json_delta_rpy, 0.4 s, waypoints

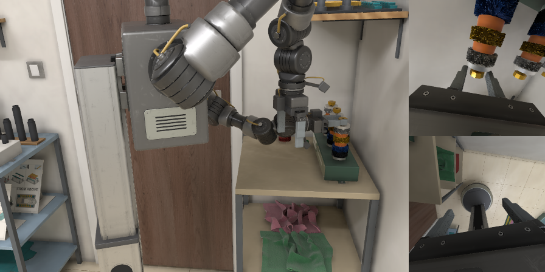R 377 -89 298, 0 0 -100, 0 -100 0, 110. L 701 192 219, 100 -10 0, 10 100 0, 42. Base. Camera -36 -998 670, 18 92 -35, 98 -20 -4

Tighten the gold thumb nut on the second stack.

{"right": {"position": {"x": -0.4, "y": 0.3, "z": -0.5}}, "left": {"position": {"x": -29.8, "y": 4.2, "z": 26.0}, "rotation": {"roll": 0.0, "pitch": -0.1, "yaw": 0.0}}, "base": {"forward": -0.4, "left": 0.0, "turn_left": 0.0}}
